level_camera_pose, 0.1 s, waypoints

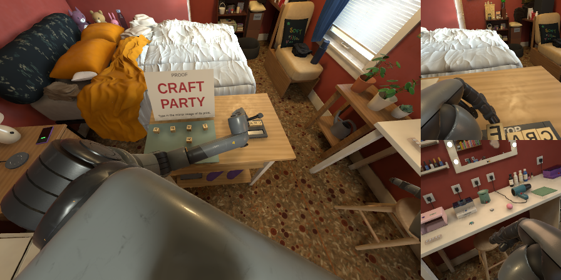R 534 369 70, 39 65 65, 83 6 -55, 96, tips 17 -13 122, 29 106 123, 6 107 125, -18 107 121. L 195 590 500, 51 84 18, 27 4 -96, 12, tips 16 -25 123, 25 -63 125, 6 -45 64, -13 -42 57. Base. Head 27 58. Camera 1448, 0 84 54, 100 0 0
R633592267539565565583506445096t500500500i500500500m500500500r500500500 L549648375551584518527504404012t500500500i500500500m500500500r500500500 B500500500 E500500

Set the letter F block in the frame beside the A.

R633592268 L549649375552584517526503404000t503489498i499511497r500499499 E499500
